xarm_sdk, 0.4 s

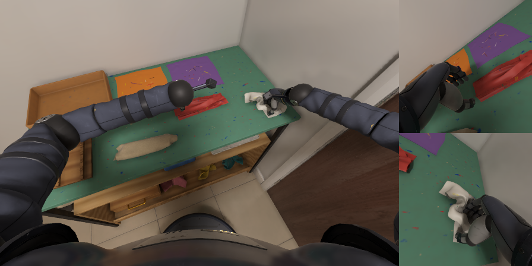R 635 -312 796, 2 4 -100, 100 1 2, 50, tips 15 14 124, 21 79 125, 4 79 125, -12 78 121, -27 82 110. L 580 79 893, 15 1 -99, -91 -38 -14, 45, tips 15 -17 124, 21 -77 125, 4 -77 125, -12 -77 122, -27 -79 110. Base. Head 0 58. Camera 119 0 1405, 53 0 -85, 0 -100 0
right.set_servo_cartesian([634.9, -312.0, 795.6, 178.7, -2.0, 90.5])
right.set_gripper_position(438)
right.move_thumb(15.0, 14.5, 124.0)
right.move_index(20.8, 78.8, 125.3)
right.move_middle(3.7, 79.1, 124.7)
right.move_ring(-12.3, 78.5, 121.4)
right.move_little(-27.3, 82.0, 109.5)
left.set_servo_cartesian([579.8, 79.3, 892.5, -171.9, -2.9, -67.7])
left.set_gripper_position(398)
left.move_thumb(14.8, -16.7, 124.4)
left.move_index(21.2, -76.5, 125.2)
left.move_middle(4.0, -76.8, 125.5)
left.move_ring(-12.2, -77.0, 121.7)
left.move_little(-27.5, -78.8, 109.5)
base.move(0.0, 0.0, 0.0)
head.move(0.1, 58.1)

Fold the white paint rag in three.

right.set_servo_cartesian([631.3, -311.9, 795.4, 178.7, -2.0, 90.5])
right.set_gripper_position(337)
right.move_thumb(14.9, 20.2, 124.1)
right.move_index(20.8, 71.1, 125.3)
right.move_middle(3.7, 72.9, 124.7)
right.move_ring(-12.2, 70.6, 121.4)
right.move_little(-27.3, 77.6, 109.5)
left.set_servo_cartesian([580.0, 79.1, 892.5, -171.9, -2.9, -67.7])
left.set_gripper_position(394)
left.move_thumb(14.9, -17.1, 124.4)
left.move_index(21.2, -76.6, 125.2)
left.move_ring(-12.2, -77.1, 121.7)
left.move_little(-27.4, -79.0, 109.5)
head.move(0.2, 58.0)
